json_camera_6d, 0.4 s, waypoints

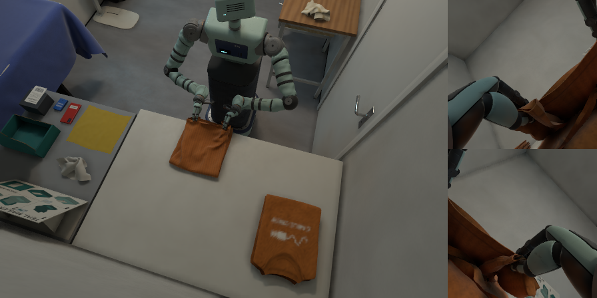R -157 -164 1448, -18 98 -2, -8 -4 -100, 0, tips 12 30 105, 18 41 105, 3 42 106. L 6 -118 1430, -36 93 -1, 14 6 99, 0, tips 13 -28 105, 19 -41 105, 7 -40 106. Base. Camera 1315, 1 -42 -91
{"right": {"position": [-0.157, -0.164, 1.448], "rotation": [0.981, 0.175, -0.081, -0.075, -0.037, -0.996], "gripper": 0.000, "thumb": [0.012, 0.030, 0.105], "index": [0.018, 0.041, 0.105], "middle": [0.003, 0.042, 0.106]}, "left": {"position": [0.006, -0.118, 1.430], "rotation": [-0.924, -0.351, 0.153, 0.141, 0.060, 0.988], "gripper": 0.000, "thumb": [0.013, -0.028, 0.105], "index": [0.019, -0.041, 0.105], "middle": [0.007, -0.040, 0.106]}, "base": [0.000, 0.000, 0.000]}

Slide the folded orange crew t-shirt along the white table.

{"right": {"position": [-0.155, -0.164, 1.461], "rotation": [0.981, 0.174, -0.083, -0.071, -0.072, -0.995], "gripper": 0.000, "thumb": [0.016, 0.058, 0.093], "index": [0.016, 0.024, 0.097], "middle": [0.004, 0.031, 0.100]}, "left": {"position": [0.008, -0.118, 1.442], "rotation": [-0.924, -0.348, 0.157, 0.135, 0.087, 0.987], "gripper": 0.000, "thumb": [0.016, -0.056, 0.094], "index": [0.015, -0.023, 0.095], "middle": [0.004, -0.031, 0.101]}, "base": [0.000, 0.000, 0.000]}
